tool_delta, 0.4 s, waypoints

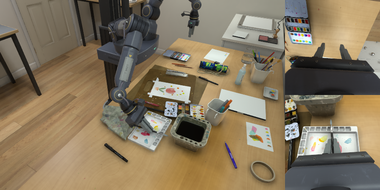R 38 676 574, 64 71 -28, -40 0 -92, 7. L 395 566 1475, 0 100 0, 49 0 87, 50. Base. Camera 1438, 0 63 78, 100 -1 0

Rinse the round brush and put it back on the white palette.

R500500500500500500523 B500500500
